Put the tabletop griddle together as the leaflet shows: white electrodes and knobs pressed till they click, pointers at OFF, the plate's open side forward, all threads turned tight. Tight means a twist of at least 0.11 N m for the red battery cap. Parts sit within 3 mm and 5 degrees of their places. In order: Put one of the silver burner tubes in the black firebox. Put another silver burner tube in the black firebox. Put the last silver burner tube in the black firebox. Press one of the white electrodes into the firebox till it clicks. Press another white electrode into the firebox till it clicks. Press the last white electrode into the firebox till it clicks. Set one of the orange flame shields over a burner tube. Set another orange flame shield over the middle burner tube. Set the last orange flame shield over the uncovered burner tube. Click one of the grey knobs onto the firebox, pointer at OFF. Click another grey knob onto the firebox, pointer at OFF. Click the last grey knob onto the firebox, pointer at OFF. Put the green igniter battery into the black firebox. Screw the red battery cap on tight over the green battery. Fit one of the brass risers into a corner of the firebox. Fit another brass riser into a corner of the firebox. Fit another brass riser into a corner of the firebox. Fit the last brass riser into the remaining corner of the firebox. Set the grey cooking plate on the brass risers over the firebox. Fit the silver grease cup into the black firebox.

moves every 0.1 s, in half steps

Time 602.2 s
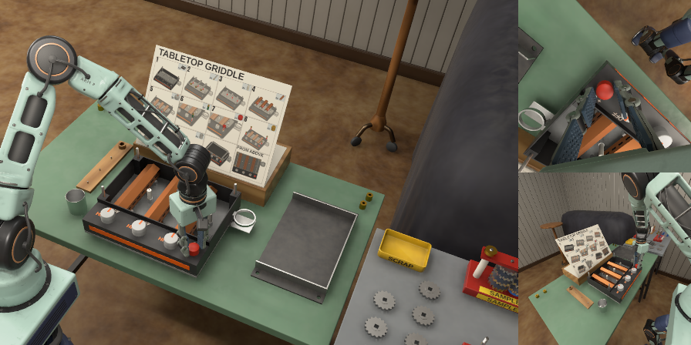C545 R478786473499600501424500435035e410663484

R499500498498384501500
R500500500501384502500
R500500500501386502500e517476462
R500500500500386500500
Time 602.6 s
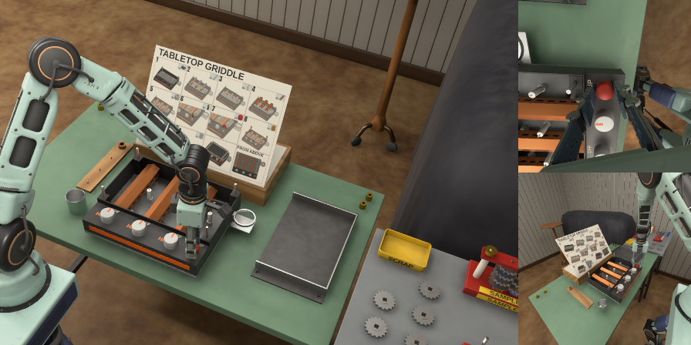C545 R478786472499600500500500400035e414657476

R499500498500384500500
R500500497500384500500
R502500499500386500500
R500500500500386500500e515488469
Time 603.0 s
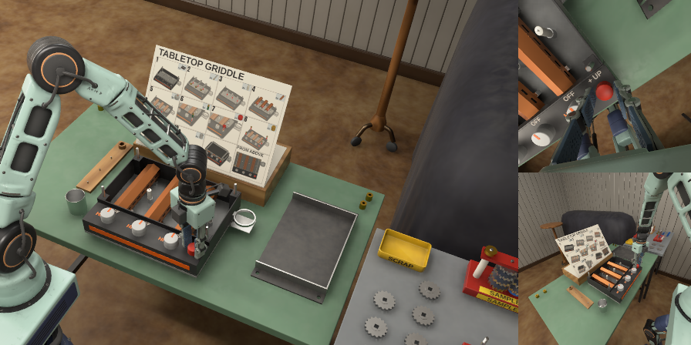C545 R478786472500600500576500435036e418652467

R500500500500384500500
R500500500498384501500
R502500499498384501500
R501498502501384502500
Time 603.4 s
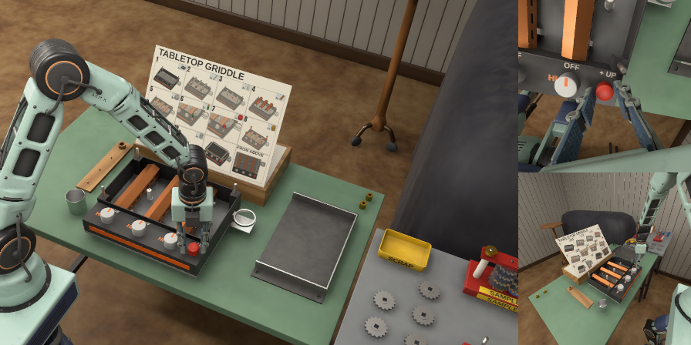C545 R478786472500600499599500516035e422650460

R500498500501384502500
R500500500500386500500e513494476
R501500502500386500500
R501500502500386500500
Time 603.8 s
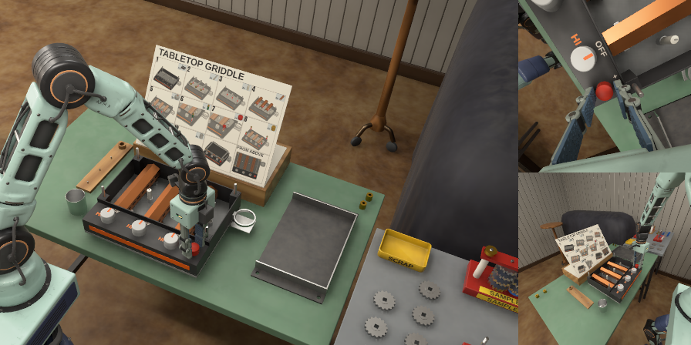C545 R479786472500600500552500586035e426649454

R502500499501386502500
R500500500501406502500
R500500503500432500489e514500473
R500500503502460499500
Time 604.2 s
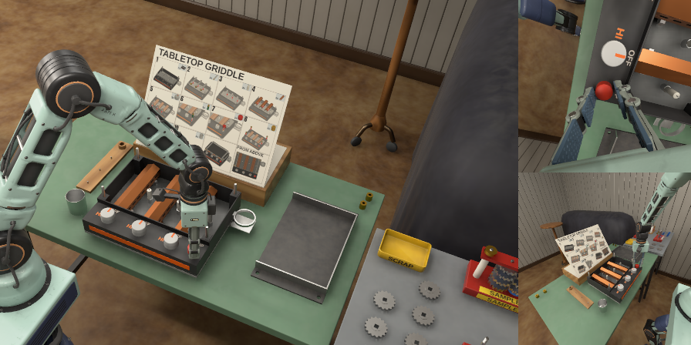C545 R479786472499600500484500599034e429649447

hold
hold
hold
R500500503500502500494
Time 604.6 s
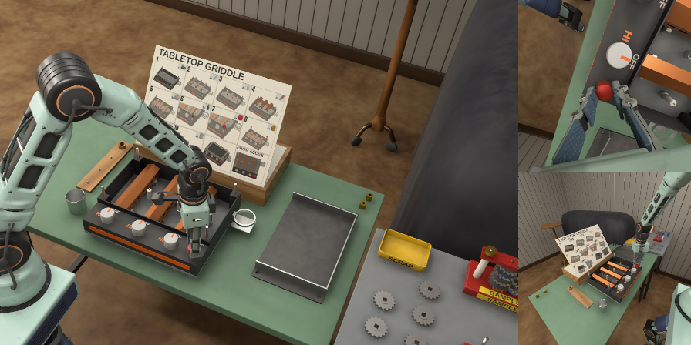C545 R479786471500600500477500597029e429649446

hold
hold
R500500503500520500500e505500493
R500500503500544500500
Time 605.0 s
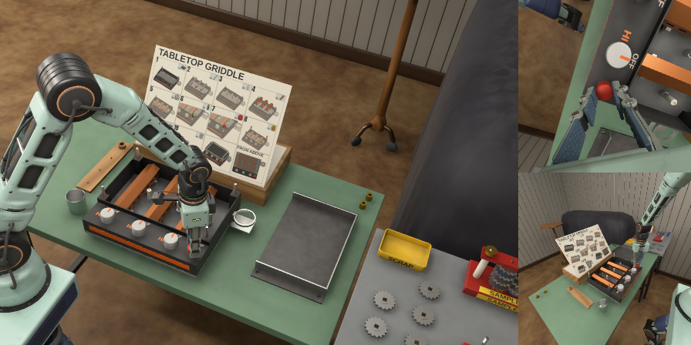C545 R479786471500600500483500598028e430649445

R500500503500574500500
R500500503500600500500
R500500503500612500500
R498500501500618500500
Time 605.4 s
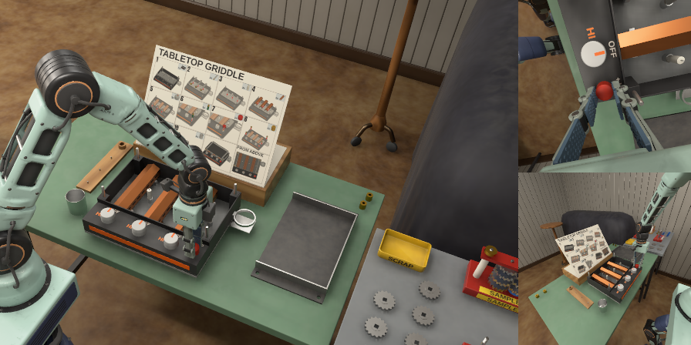C545 R479786471500600500547500588028e428649449

R498500501500618500500
R498500501500614500500
R498500501500584500500
R500500503500556500500
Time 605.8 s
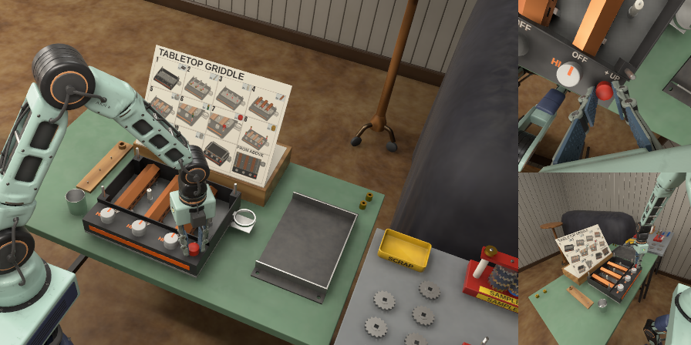C545 R479786472500600500595500531028e425649454

R501500502500542500500
R500500500500538500500
R500500500500538500500
R498500501500544500500
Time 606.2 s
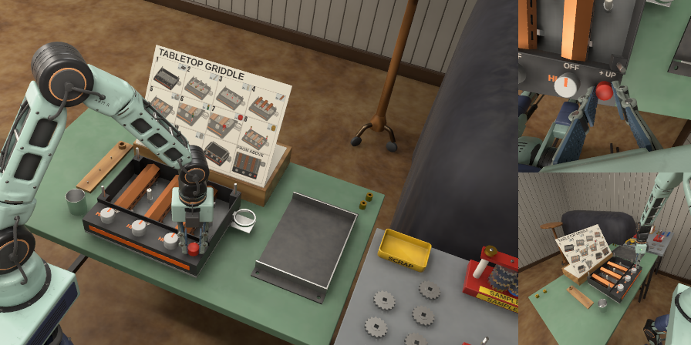C545 R479786472500600500600500501028e424649456

R498500501500570500500
R498500501500598500500
R498500501500612500500
R498500501500614500500e480512538
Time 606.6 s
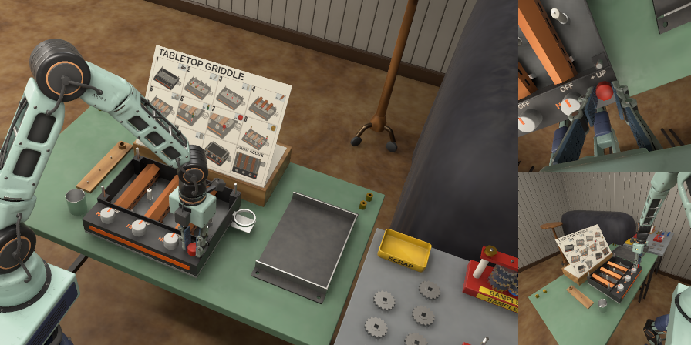C545 R478786472500600500579500439028e422651461

R498500501500616500500
R498500501500616500500
R498500501500616500500
R500500503500610500500
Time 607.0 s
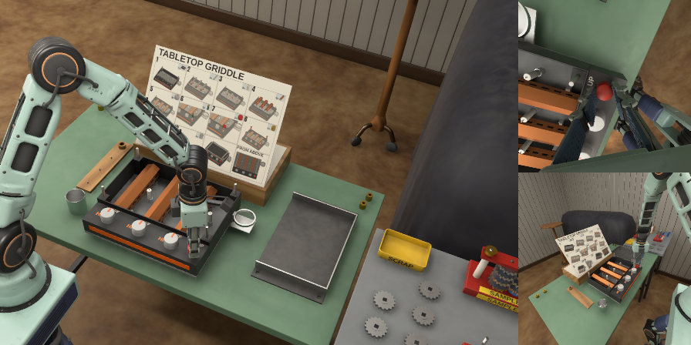C545 R478786472499600500505500400028e418654469

R500500503500582500500
R500500503500554500500
R500500503500542500500
R500500503500538500500
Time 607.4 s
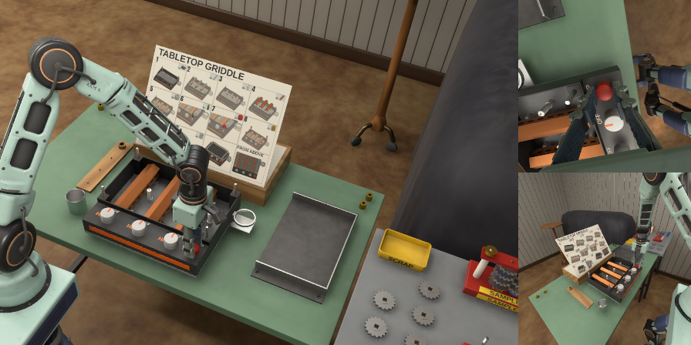C545 R478786472499600500457500410028e416656474

R500500503500538500500
R500500503500542500500
R500500503500568500500e486516530
R500500503500592500500
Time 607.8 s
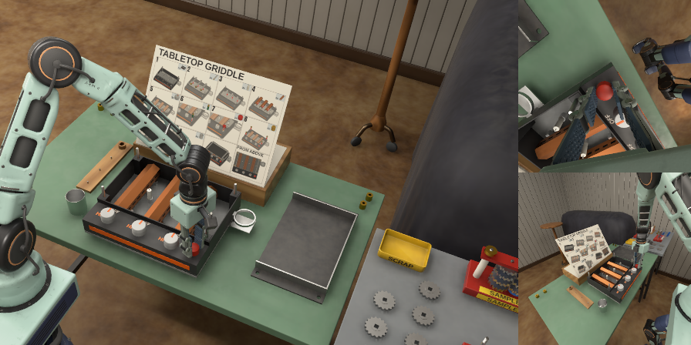C545 R478786472499600500427499432028e414658478

R500500503500580500500
R500498503500554500500
R500498503500542500500
R500498503500538500500
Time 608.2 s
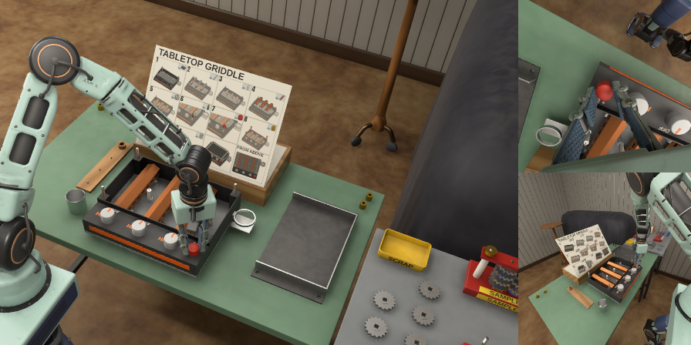C545 R479786472499600500404499474028e412661483

R500498503500538500500
R500498503500542500500
R500498503500568500500
R500498503500598500500e483530535
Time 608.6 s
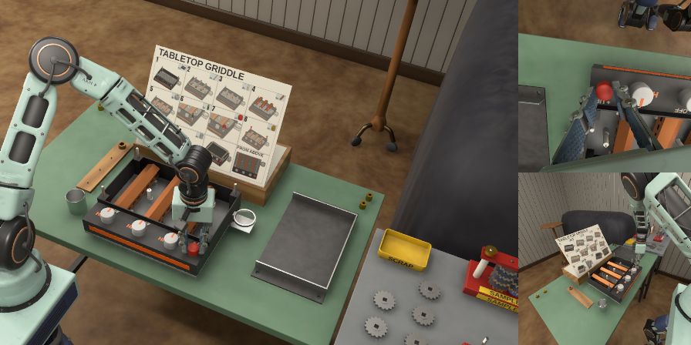C545 R479786472499600501401498512028e410664486

R500498503500612500500
R500498503499610498500
R500498503499584498500
R500498503500556500500
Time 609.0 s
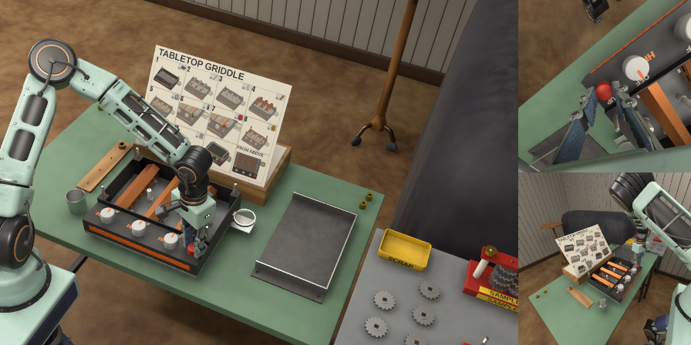C545 R479786472499600501435499576028e407671494

R500498503502542499500
R500498503502536499500
R500498503500538500500e495516512
R501498502500542500500e493526519
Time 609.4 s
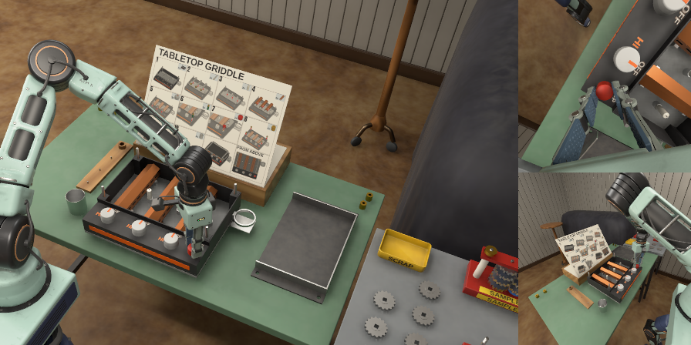C545 R479786472499600501461499592028e406674496

R501498502500568500500e489538527
R501498502500590500500
R501498502500580500500
R501498502500556500500
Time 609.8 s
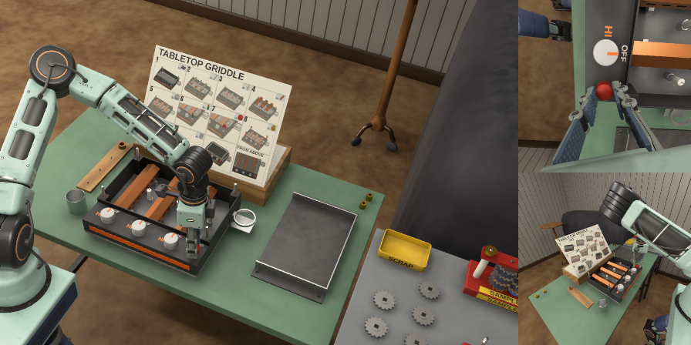C545 R479786472499600501515499599028e404681501

R500498503500530500500
hold
hold
R500500500500500500500
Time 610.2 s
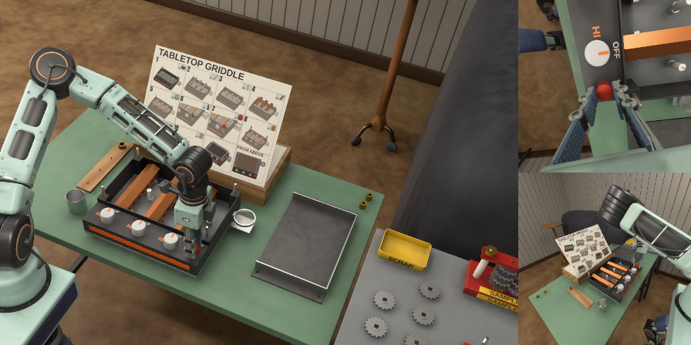C545 R479786472500600501529499596028e404682502

hold
hold
hold
R500500500500500500500
hold
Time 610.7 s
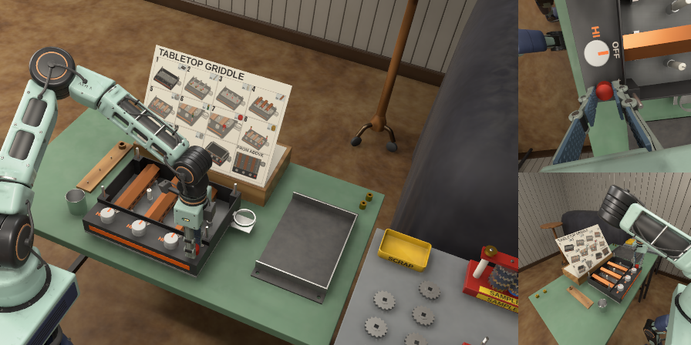C545 R479786472500600501530499595028e404682502

hold
hold
R500500500500498500510
R500500500500500500507
R500500500500500500500
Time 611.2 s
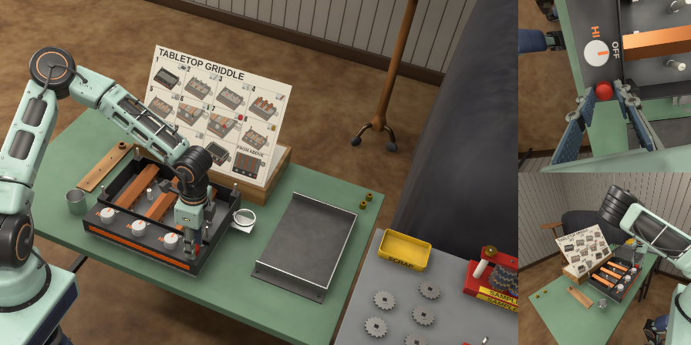C545 R479786472500600501530499596035e404682502

hold
hold
R500500500500486500500
R500500500500466500500
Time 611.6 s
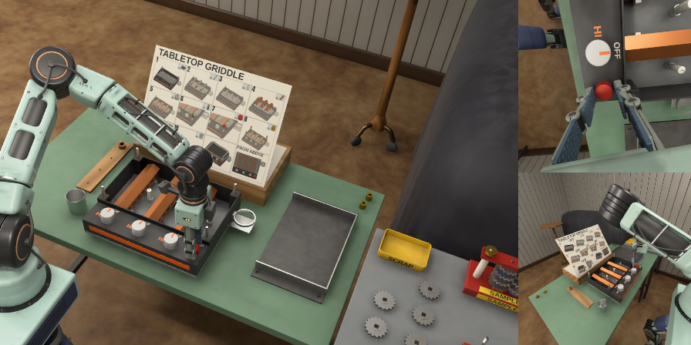C545 R479786473500600501522499598035e404682501

R498498501500438500500
R500498500500410500500e507472481
R500500500500392500500
R501500502500386500500
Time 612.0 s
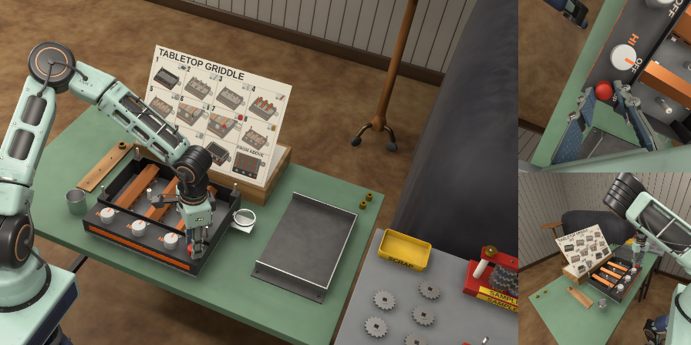C545 R479786473499600501456499590035e405676497

R498500501500382500500e513462468
R500500500500382500500
R499500498500382500500
R500500500500384500500
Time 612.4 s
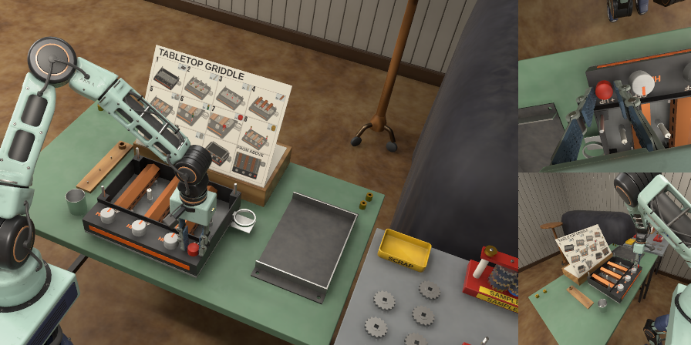C545 R479786472499600501403499523035e408667490

R497500500498386501500e514470467
R500500500498386501500
R500500500500404500500
R500498500501430502489
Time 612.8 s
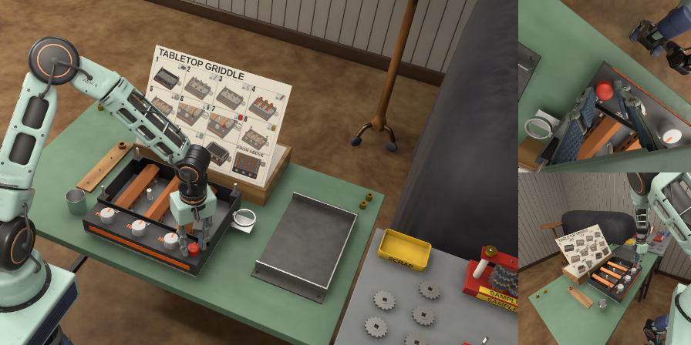C545 R478786472499600500414499449035e412661482

R499498498500462500500
R500500500500486500500
hold
hold
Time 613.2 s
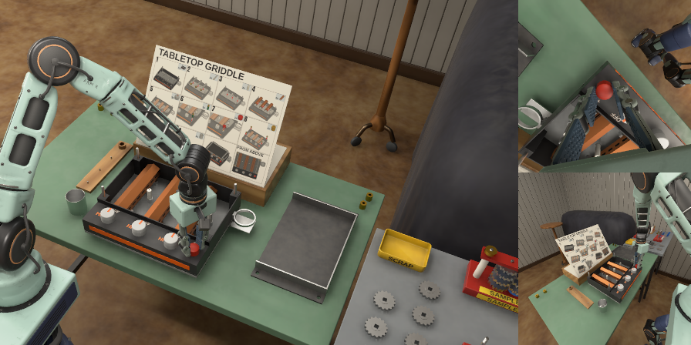C545 R478786472499600500420499440029e413659480

R500500500500500500494
hold
hold
R500500500500520500500
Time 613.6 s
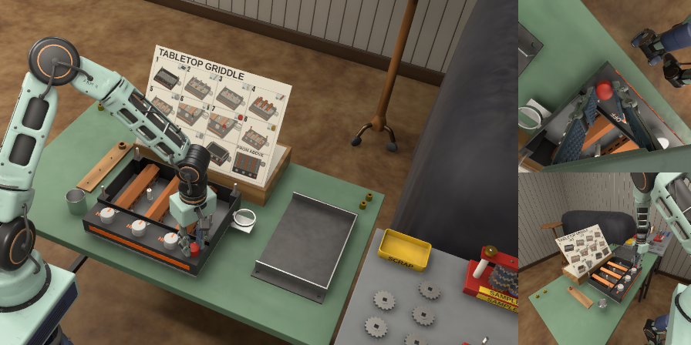C545 R478786472499600500419499441029e413659480

R500500500500544500500e491516521
R500500500500574500500
R500500500500598500500
R500500500500610500500
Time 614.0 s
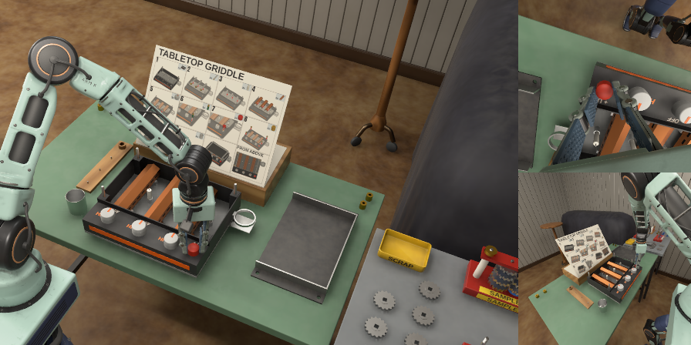C545 R479786472499600501400499497029e410664485

R500500500500616500500
R500500500499616498500e481540542
R500500500500614500500
R500500500500614500500
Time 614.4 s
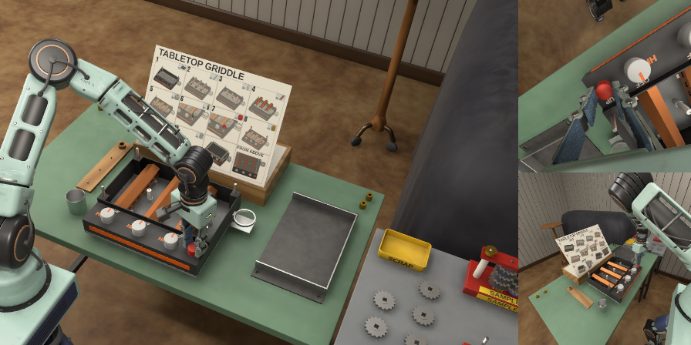C545 R479786472499600502433498574029e407671493

R498500501500616500500
R498500501500614500500e486544533
R498500501500610500500
R498500501500584500500
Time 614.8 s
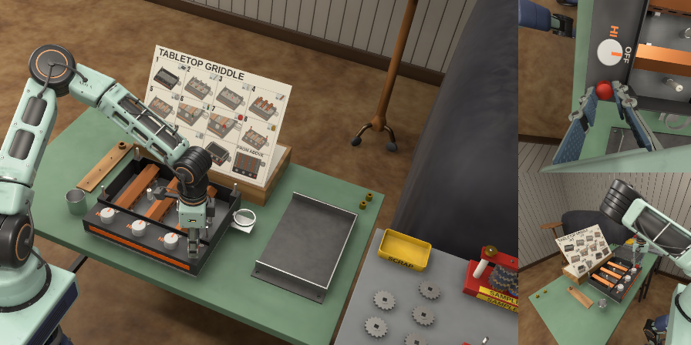C545 R479786472500600502508498600029e404680500

R500500503500556500500
R500500503498530501500
hold
hold
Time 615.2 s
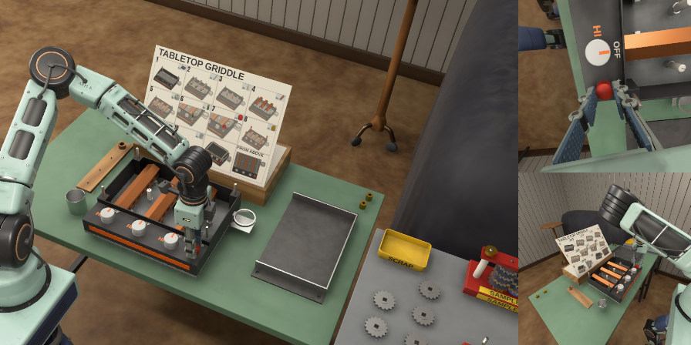C545 R479786472500600501527499596029e404682502

R500500503500498500500
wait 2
R500500503500498500510
R500500503500498500507
hold
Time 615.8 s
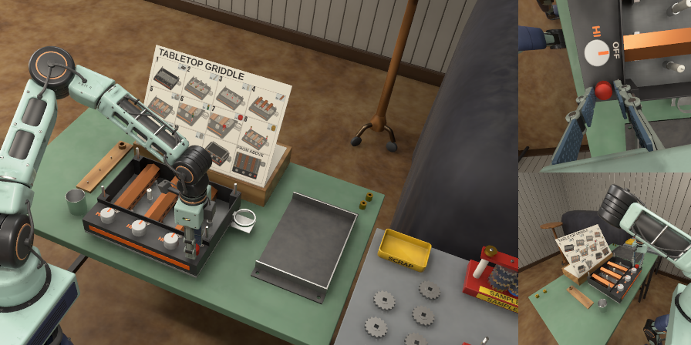C545 R479786473500600501527499596036e404682502

hold
R500500500500496500500
R500500500500480500500
R500500500500458500500
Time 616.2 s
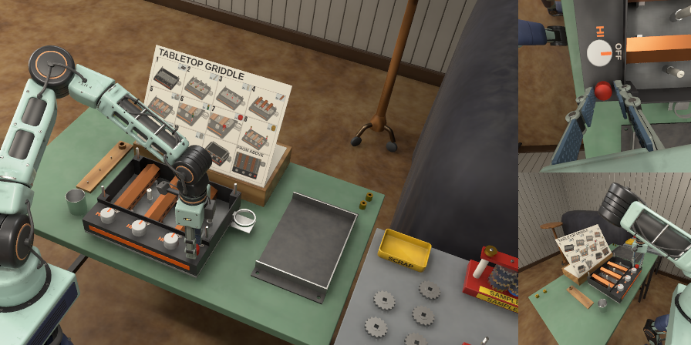C545 R479786473500600501516499599036e404681501

R499500498500428500500e507480486
R499500498500402500500
R500500500500388500500
R500500500498384501500
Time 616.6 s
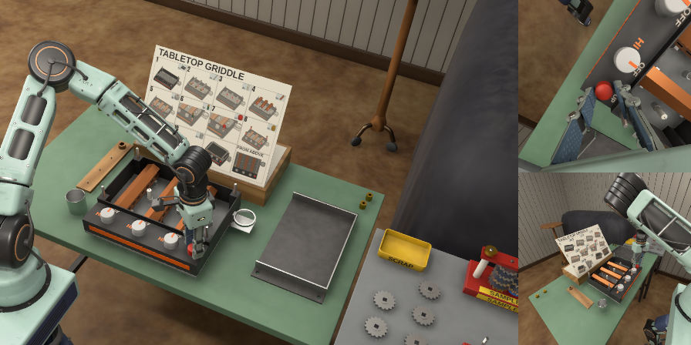C545 R479786473500600501446499584036e406675497

R500500500498384501500e512466471
R500500500500382500500
R500500500500384500500
R499498498500384500500
